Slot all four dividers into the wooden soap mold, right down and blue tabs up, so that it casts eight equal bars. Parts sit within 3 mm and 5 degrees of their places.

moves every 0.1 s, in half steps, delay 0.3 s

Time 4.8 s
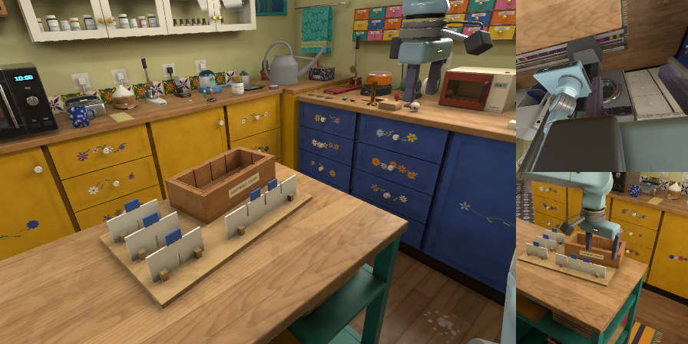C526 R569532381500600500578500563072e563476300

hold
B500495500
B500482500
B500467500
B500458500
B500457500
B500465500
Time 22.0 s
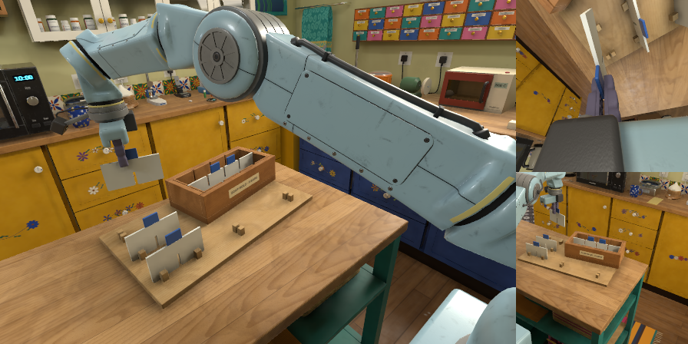C526 R431558388500600500538500408004e500505345

R564500565500538500500
R565500568500538500500
R564498565500538500500
R564500565500538500500
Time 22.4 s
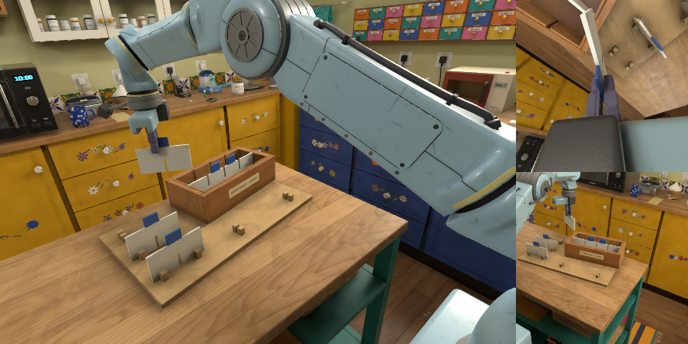C526 R445558403500600500510500400004e508501352

R564500565501538498500
R562500565500538500500
R564502565500538500500
R566500566500538500500
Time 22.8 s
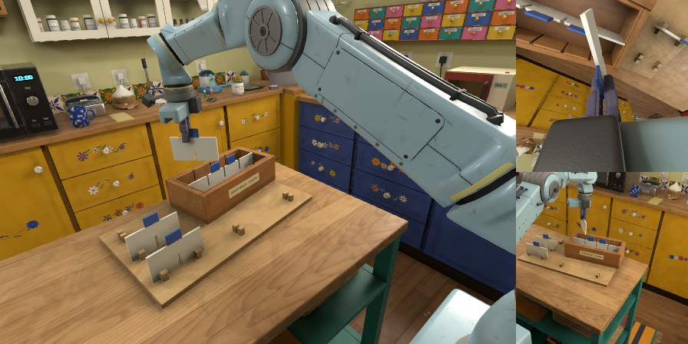C526 R459558417500600500481500402004e515501358

R562500565500538500500
R560504564501536498500
R551512554501530498500
R537522537500522500500
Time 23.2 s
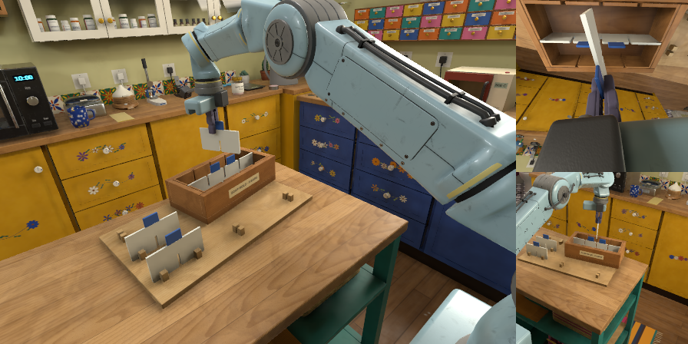C526 R473558432500600499453499412004e520505366

R518520518500512500500
R506512507
R500506500
hold
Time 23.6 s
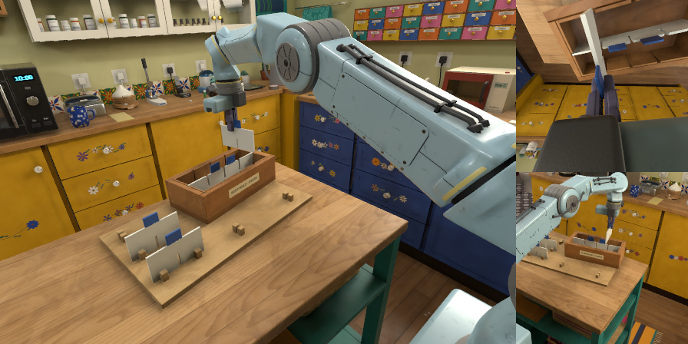C526 R482561440500600499438500421004e524511371

hold
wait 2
R496514500
R491528501500498500500
R491534501
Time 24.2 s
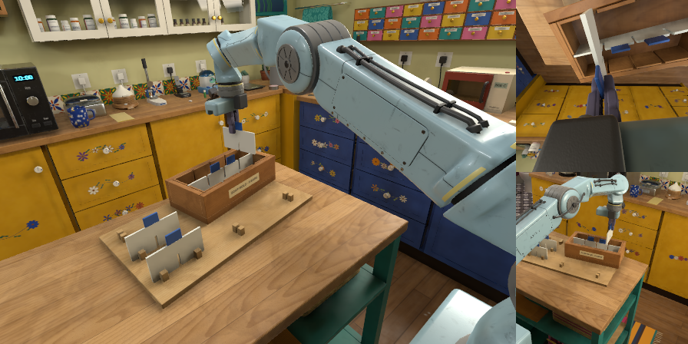C526 R482562440501600499438500421004e524511371

R496528500
R498522499
R498520499499500502500
R500526500
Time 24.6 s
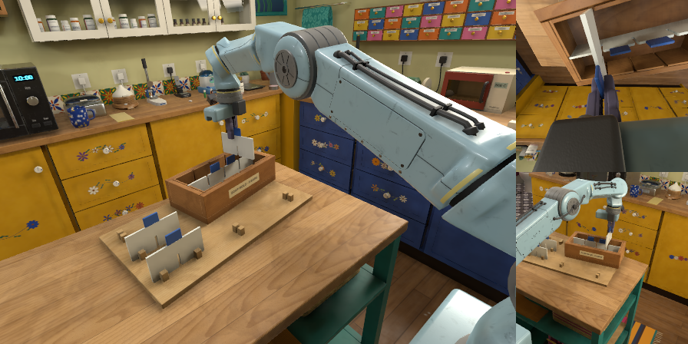C526 R480568440501600499439500421004e522513371

R500534500
R500538500
R500536500
R501536498
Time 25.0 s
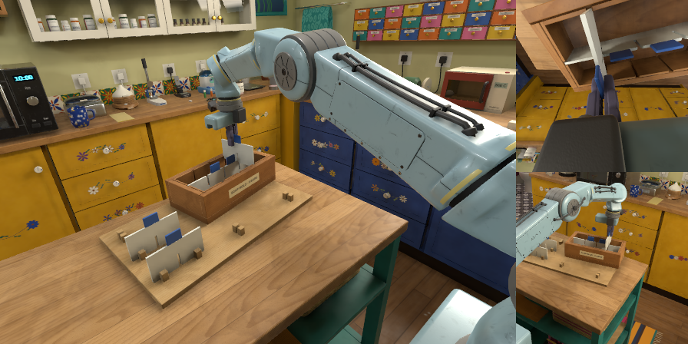C526 R480573440500600499439499421004e522515372

R500534500
R500524500
R500514500
R500506500
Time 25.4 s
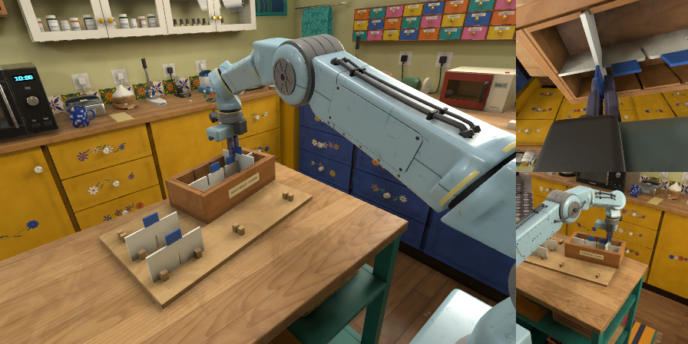C526 R480582440500600499439499421004e522517373

hold
hold
R501502498500500500510
R501502498500500500507
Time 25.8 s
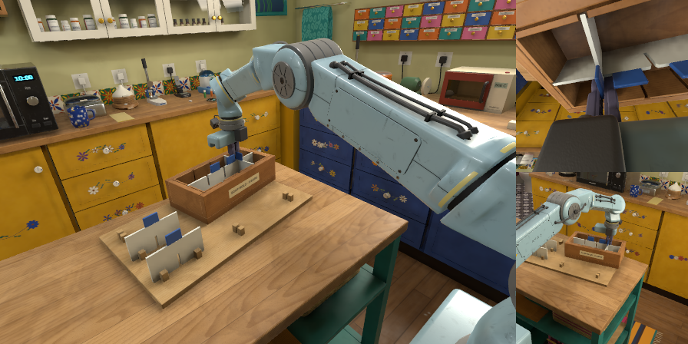C526 R480584440500600499439499421004e522517373

hold
R498500499
R499490502500500500507e507500505
R502472505
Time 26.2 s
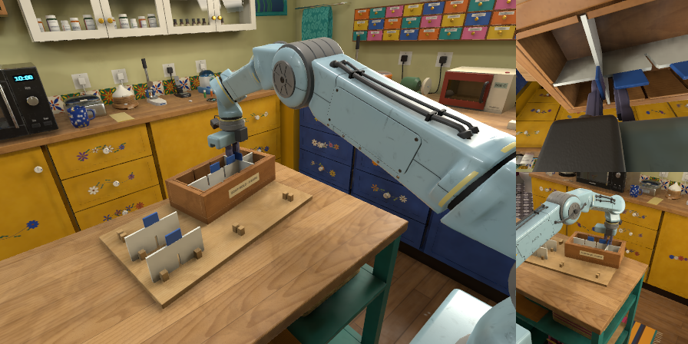C526 R480584440500600499439499421013e522517373

R504448506500496500500
R501426503500488500500
R493430486500478500500
R480456464500470500500
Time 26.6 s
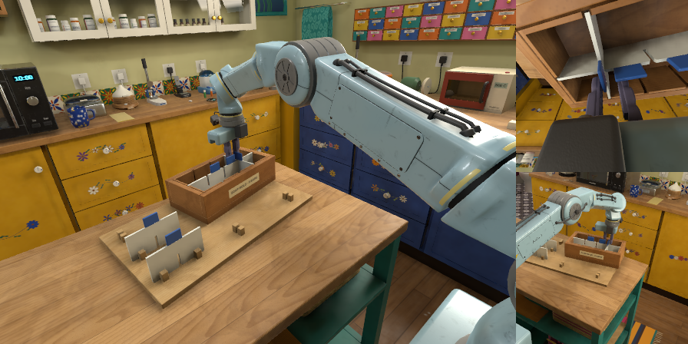C526 R480580441500600499439499421020e523517373

R468480446500464500500
R463494437500462500500
R463500433500464500500
R463502433498464499500
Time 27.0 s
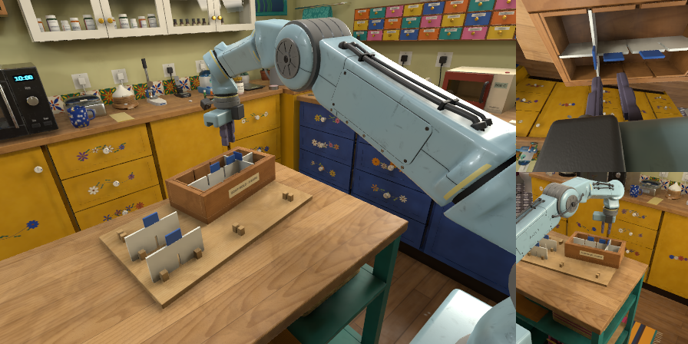C526 R476568434500600499458499409020e523507368

R463500433498464499500
R463502433500462500500
R461500432500462500500
R461500432500462500500e495478476
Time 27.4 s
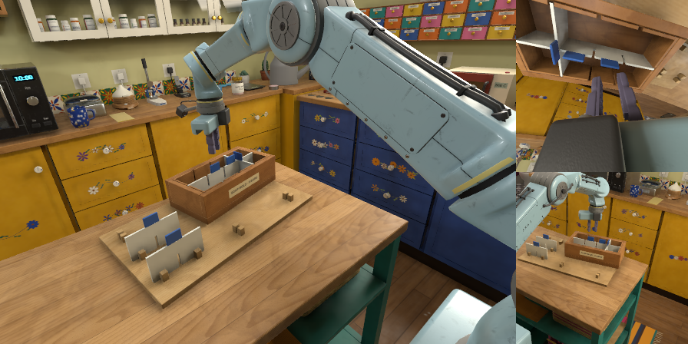C526 R468568420500600499485499401020e520498360

R460502434498464499500e494484478
R463500433497464501500
R461502432499462502500
R463502433500464500500
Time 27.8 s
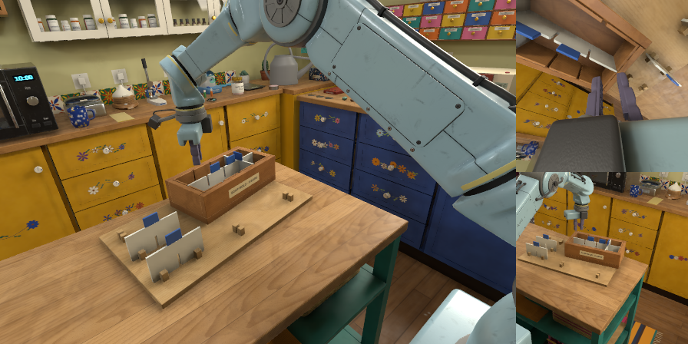C526 R460568405501600499514499401020e518493354

R461502432500464500500
R461502432500462500500
R462502434498462499500
R460502434498464499500
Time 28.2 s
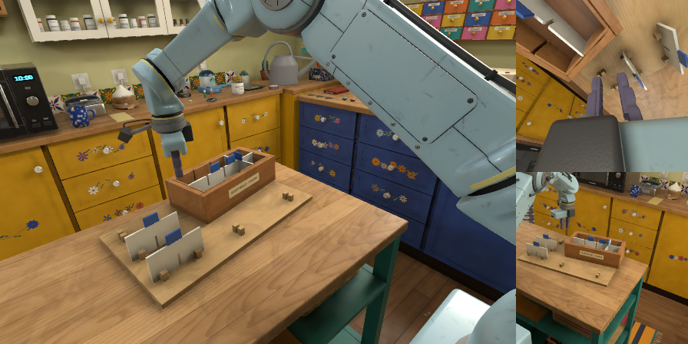C526 R451569389500600499541499409020e515490348

R462506434500464500500
R465512438500466500500
R473520454500474500500
R487528475
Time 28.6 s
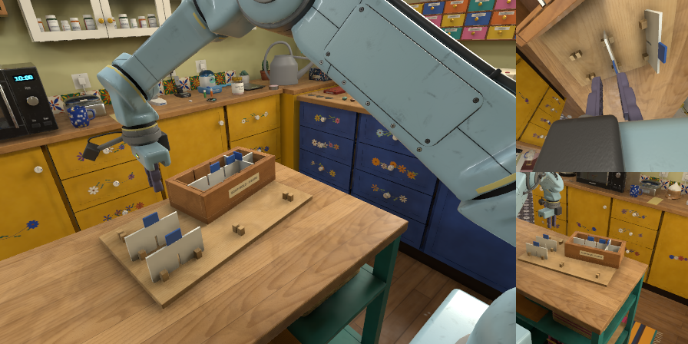C526 R443569375501600499565499424020e511489342

R497522492499496502500
R500510500
R499502502500500500500
hold
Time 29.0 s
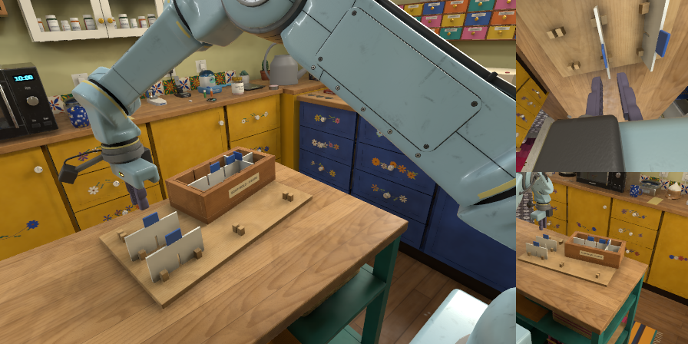C526 R439574368500600499574499433020e508491341

R500500500
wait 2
R501514498
R503528497e498508510
R503538497e497512512
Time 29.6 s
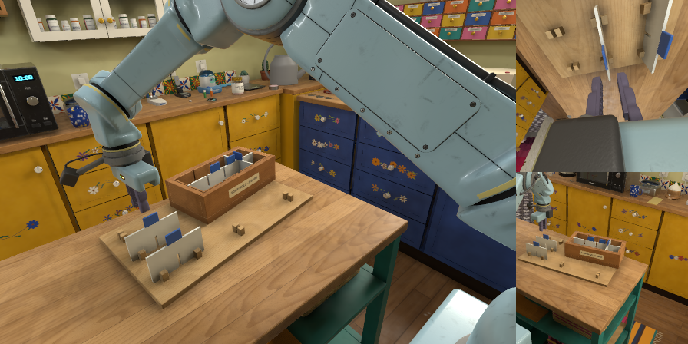C526 R439575368500600499574499433020e508491341

R505542498502502501500e493514506
R504542495e492514503
R502536496e493514506
R503526499
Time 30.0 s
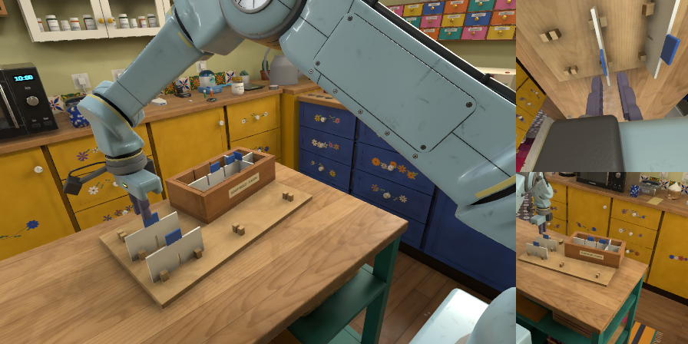C526 R440581368500600499574499433020e507493342

R503516499
R501506498
hold
hold
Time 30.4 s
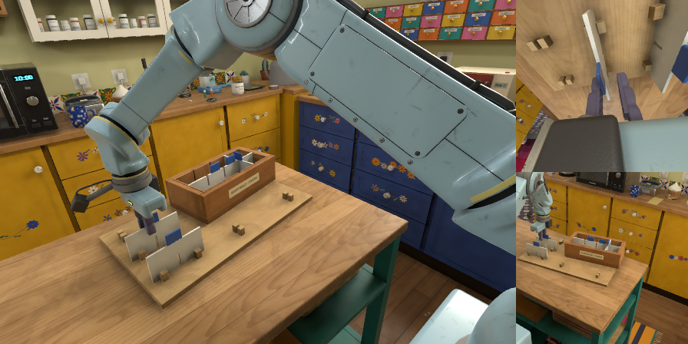C526 R440588367500600500574500432020e506495343

R500500500500500500480
hold
hold
hold
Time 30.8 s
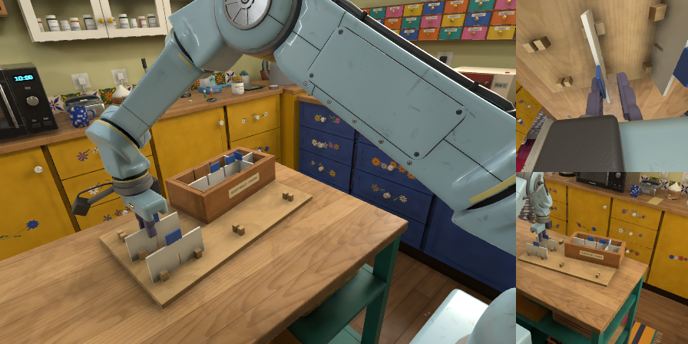C526 R440589367500600500574500432020e506496343

hold
hold
hold
hold
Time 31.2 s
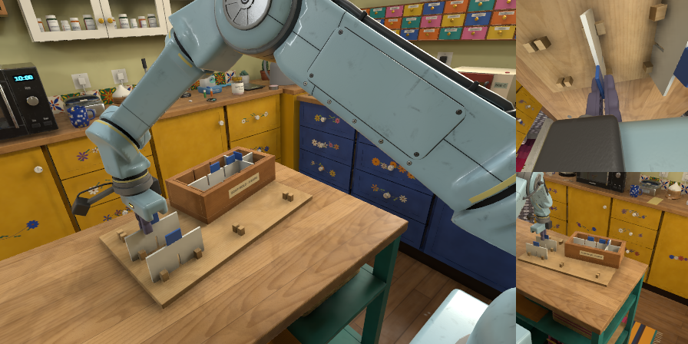C526 R440589367500600500574500432004e506496343

R500480500
R500456500500498500500
R500434500500488500500
R499424502500480500500
R499414502500470500500
R503412503500464500500
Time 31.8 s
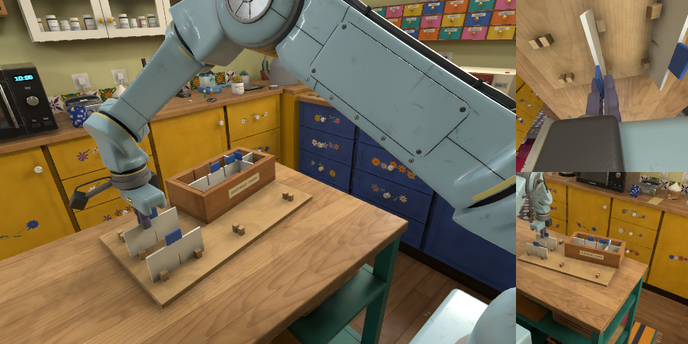C526 R440582367500600500575500434004e508492342

R508426512501462498500
R514448523499464497500
R521466537498462499500
R529482545500462500500
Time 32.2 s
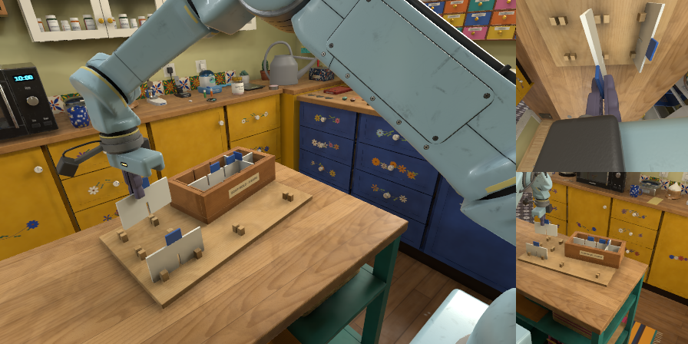C526 R441564368500600500588500453004e513485340

R532492552500462500500
R535498556500462500500e528504538
R537502557500462500500
R537502557500462500500
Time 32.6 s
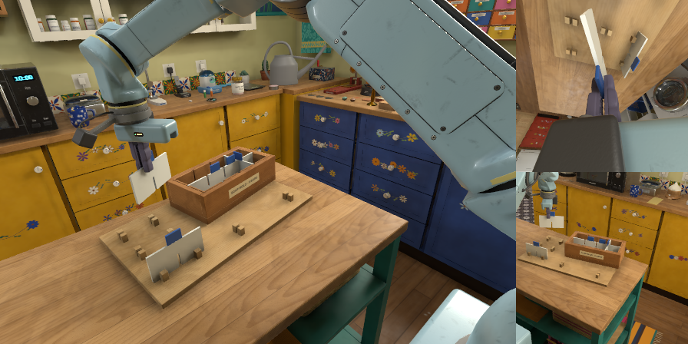C526 R446557376500600500598500481004e518484345

R535500556500462500500
R535500556500462500500
R537500557500462500500
R537500557500462500500
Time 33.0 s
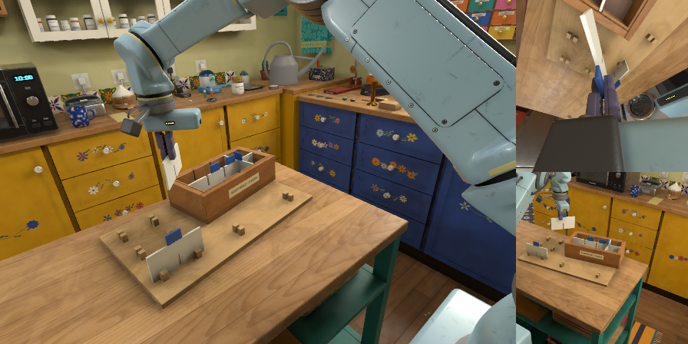C526 R454557389500600500599500510004e524486352

R535500556500464500500
R535500556500462500500
R535500556500462500500
R535500556500462500500
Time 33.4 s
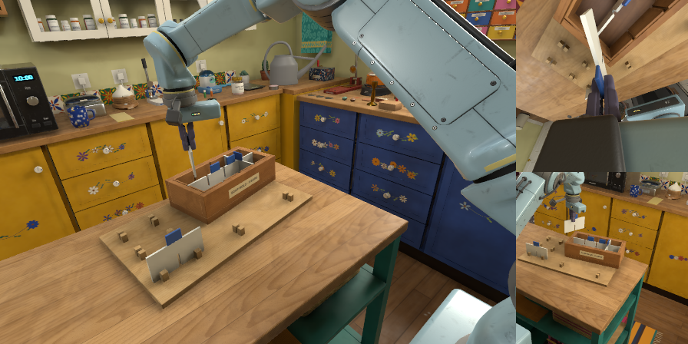C526 R462557401500600500592500538004e529488359

R535500556500462500500
R533502555500464500500
R530514547500468500500
R524522536500474500500
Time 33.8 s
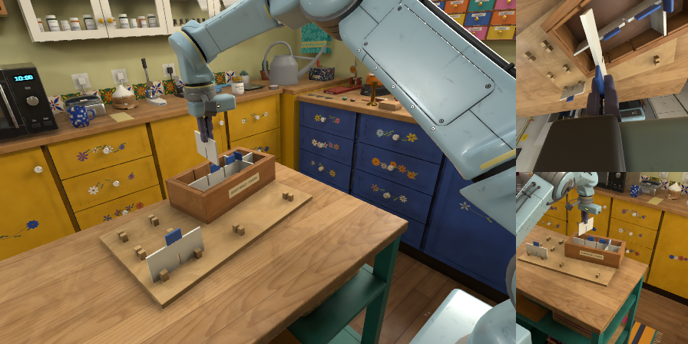C526 R469557412500600500580500561004e532491363

R514520519500486500500
R503512508
Re502506505
R498502499
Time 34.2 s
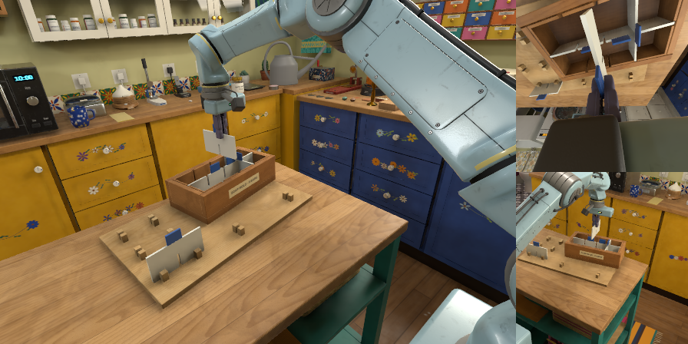C526 R476560423500600500561500579004e536496369

hold
hold
R500500500
hold
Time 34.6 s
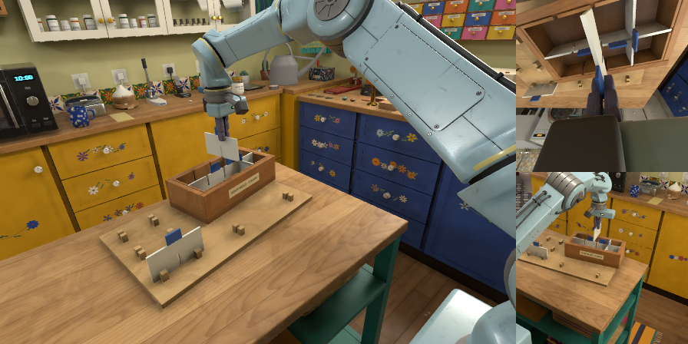C526 R476561423500600500561500579004e536497370

R500502500
R500516500
R499530502502500501500
R499532502
R500526500
R500522500499502502500
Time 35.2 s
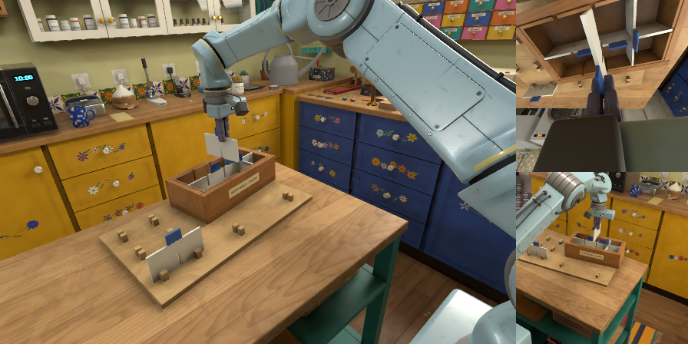C526 R476564423500600500561500579004e536498370

R500522500
R500528500500500500500
R500534500
R500536500
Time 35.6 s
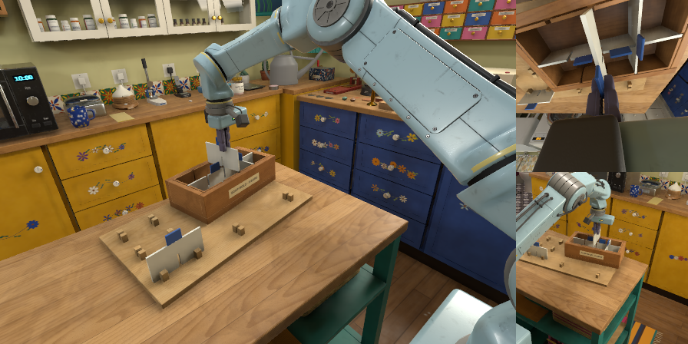C526 R476569423499600500561500579004e536499371

R500536500
R500536500
R500534500
R500524500
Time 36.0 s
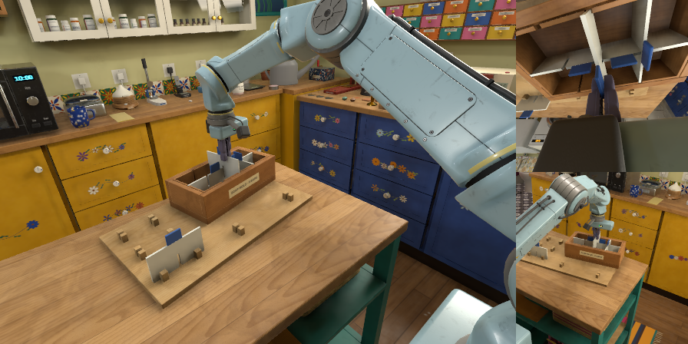C526 R476577424499600500561500579004e536503373

R500516500
hold
R500502500
hold
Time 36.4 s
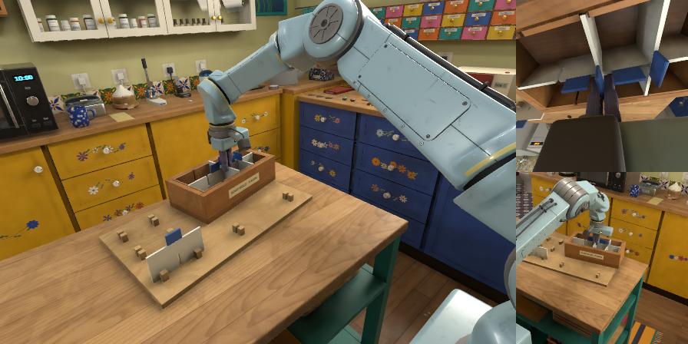C526 R476584424499600500562500579004e535505374

hold
R500502500500500500510
R500502500500500500507
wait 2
R498490499500500500507
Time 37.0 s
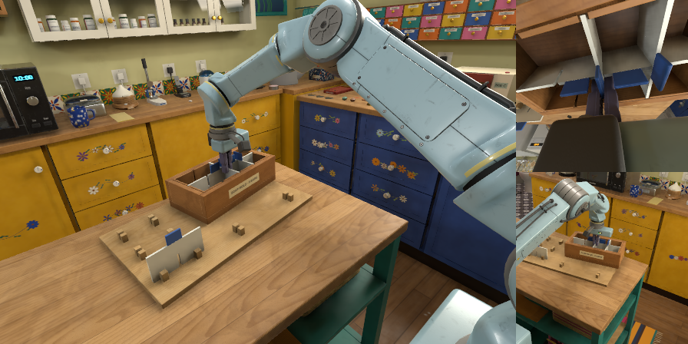C526 R476584424499600501562500579009e535505374

R495472496
R496448494500496500500e506478490
R498428495500490500500e510472487
R497432486500480500500
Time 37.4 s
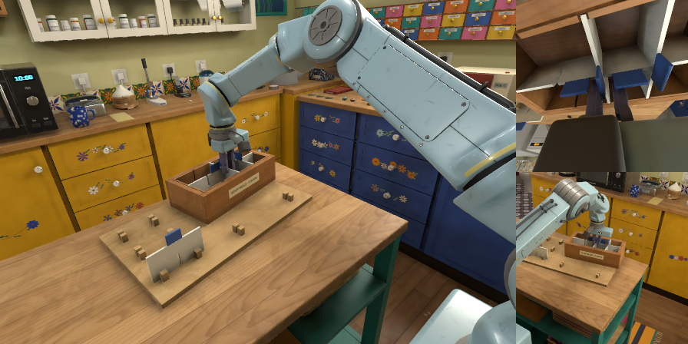C526 R476583423499600500562500579018e535504374

R492458466500470500500
R489482452500464500500
R490494446500464500500
R490500442500464500500
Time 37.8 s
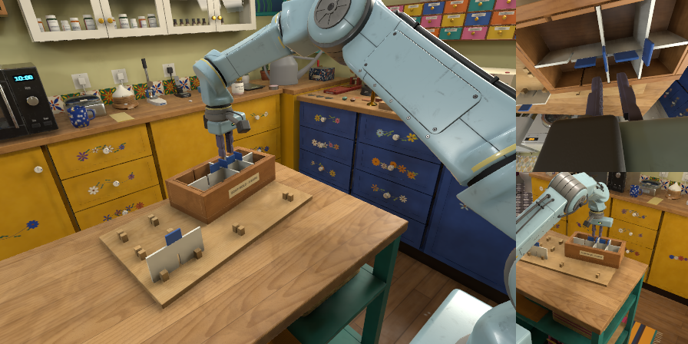C526 R475569420499600501552500585020e537497370

R488500441500462500500
R488500441500462500500
R488502441500464500500
R488502441500464500500
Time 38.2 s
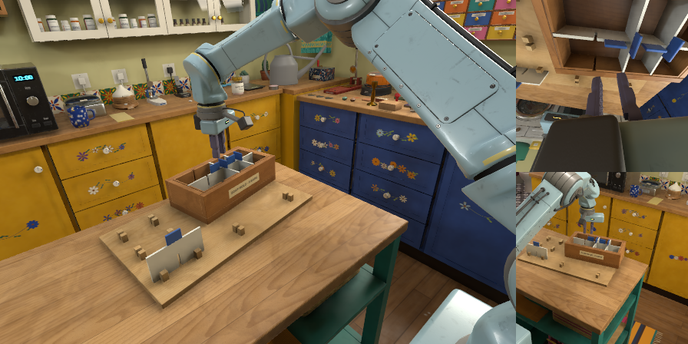C526 R473568410499600501530500595020e538492367

R489502439500464500500e504486491
R489502439500464500500
R488500441500464500500
R488500441500462500500
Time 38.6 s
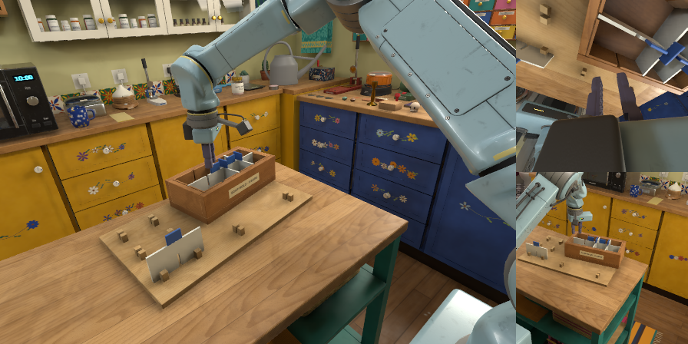C526 R470568397499600501502499600020e539487363

R488502441500462500500
R488502441500464500500
R489500439500464500500
R489502439500464500500
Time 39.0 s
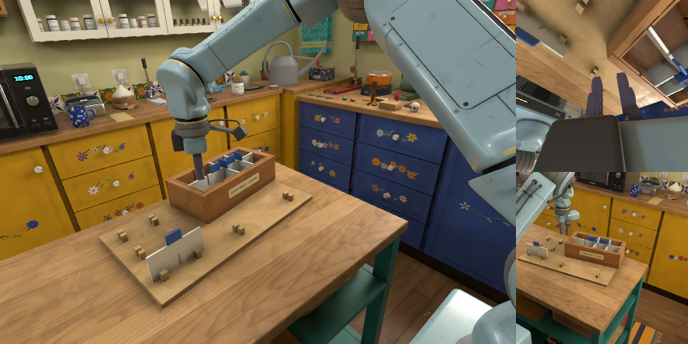C526 R467569382499600501470499595020e539484360

R488502441498464499500
R487506443501464498500
R489514443500464500500
R492522456500474500500
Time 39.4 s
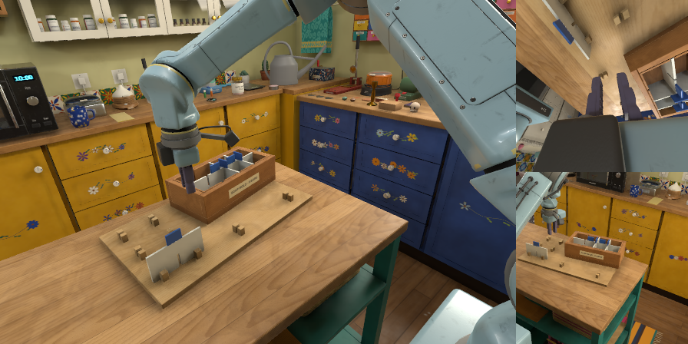C526 R465569370498600501447498585020e538482358

R496526479500488500500e490514509
R499520493500496500500
R500512500
hold
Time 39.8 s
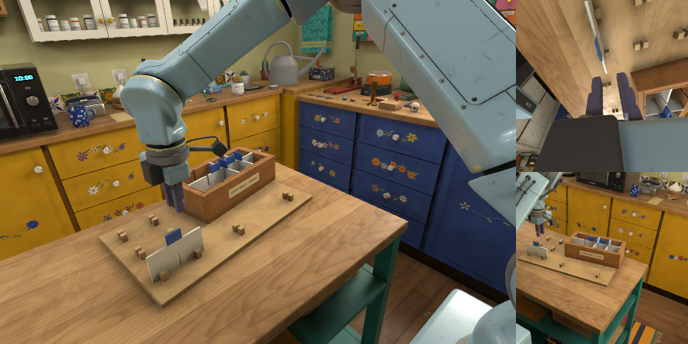C526 R462572358499600501427499569020e534483356

hold
hold
R500512500
R501526498498498499500
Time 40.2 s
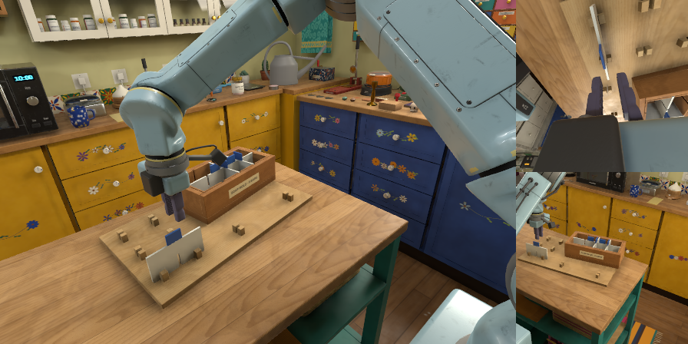C526 R462575357499600501427499568020e534484357

R501538498
R498544499
R497542501
R497536501
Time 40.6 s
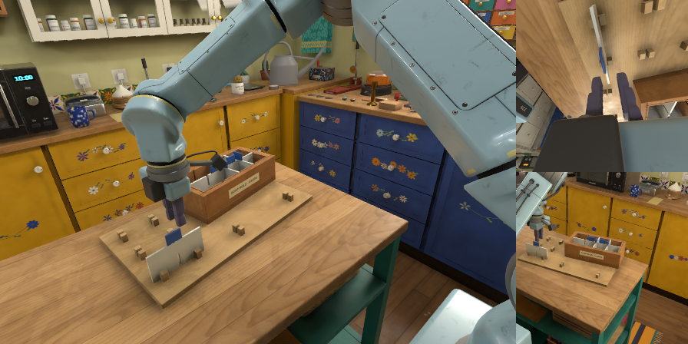C526 R462580357499600500426499567020e532486359

R499524502
R499514502
hold
hold
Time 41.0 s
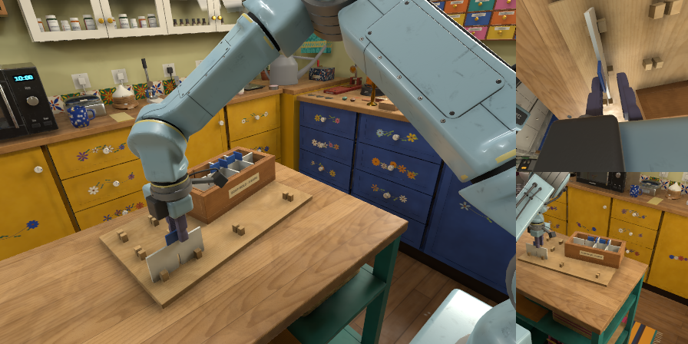C526 R462588357499600500426499567020e529490360

R498500499500500500480
hold
hold
hold
hold
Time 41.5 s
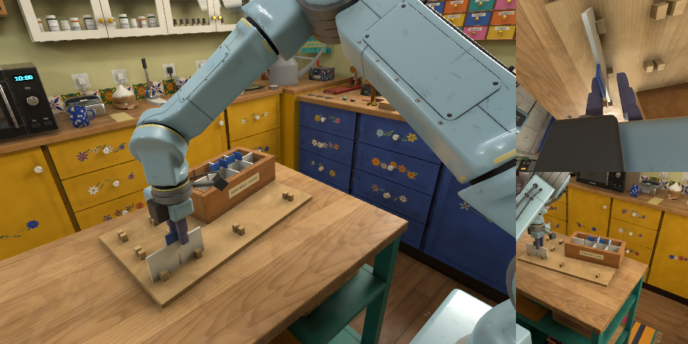C526 R461588358499600500426499567018e529491361

hold
hold
hold
R500480500
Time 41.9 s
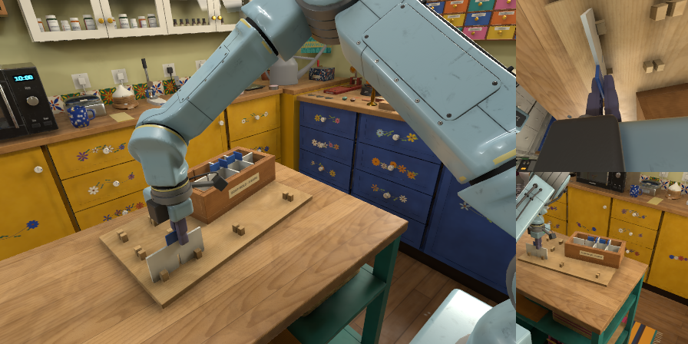C526 R461588358499600500426499567004e529491361

R500458500500502500500
R502436501500510500500
R501422503500520500500
R499414502500528500500e525462476
R498412504498534499500
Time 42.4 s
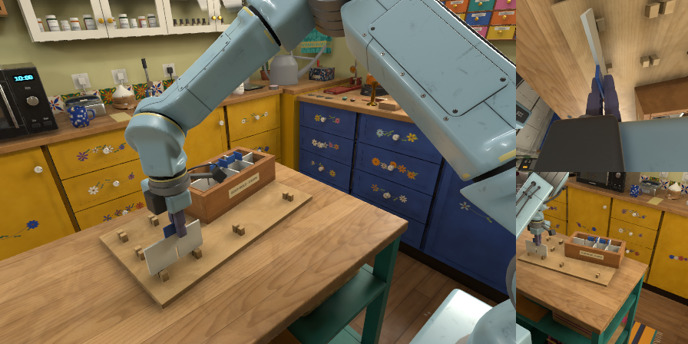C526 R461582357499600500427499569004e530488359

R501430518498536499500
R502450531500538500500
R504470543500538500500
R505484550500538500500
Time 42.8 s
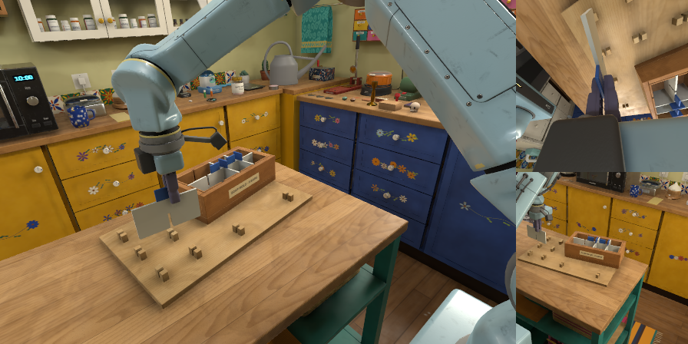C526 R462562359499600500447500585004e537478353

R506494554500538500500
R506500559500538500500
R505500561500536500500
R505500561500536500500
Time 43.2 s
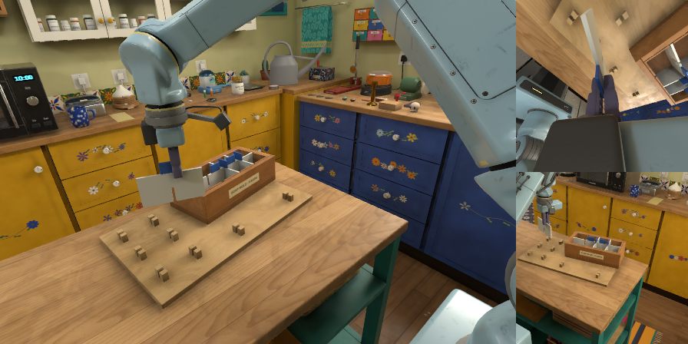C526 R463557370499600500474500597004e538478353

R506500559500538500500
R506500559500538500500
R506502559500538500500
R506502559500536500500
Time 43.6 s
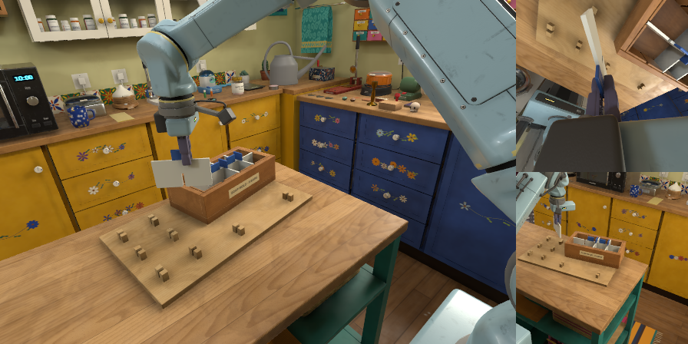C526 R464557383499600500503500600004e537481356

R506500559500538500500e495524522
R506500559500538500500
R505500561500538500500
R505504556500536500500
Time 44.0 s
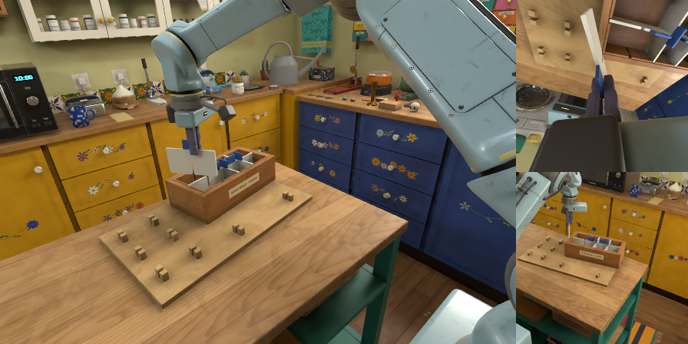C526 R465558394499600499528501596004e536484359

R505514550500530500500
R505520541500524500500
R503518523500514500500
R501512507
